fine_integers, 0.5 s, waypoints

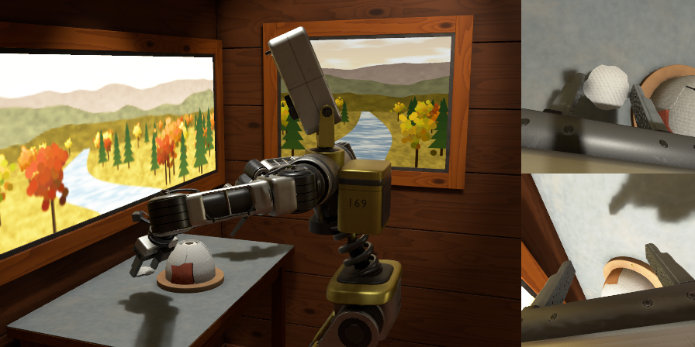R 439 -196 126, 52 23 -82, -82 -13 -56, 96. L 511 152 82, 54 -19 -82, -31 -95 1, 62. Base. Camera -340 1465 631, 35 -92 -18, -93 -36 -1
43938,-19554,12589,-19937,16274,-3669,9573,51100,15242,8180,28653,-4520,8957,6175,0,0,0

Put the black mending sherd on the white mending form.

43930,-19568,12586,-19918,16275,-3657,9574,47504,7136,18120,26271,-10052,7788,5176,2,-7,-2
